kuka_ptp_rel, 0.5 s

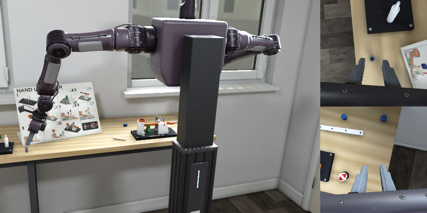R joints 71 80 -99 121 -45 -23 -77, 422 -288 173, 36 11 -93, 29 -96 0, 23. L joints 72 82 -124 77 -33 -15 -11, 317 666 56, 7 40 -92, 98 -18 0, 33. Torso joints 830. Base. Camera -1234 597 709, 89 -34 -30, -34 -94 5

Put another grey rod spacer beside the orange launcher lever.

R: PTP_REL {A1 -0.02, A2 0.09, A3 -0.02, A4 0.07, A5 0.07, A6 -0.01, A7 -0.06}
L: PTP_REL {A1 -5.41, A2 -5.64, A3 -1.30, A4 -7.01, A5 4.91, A6 3.28, A7 2.76}
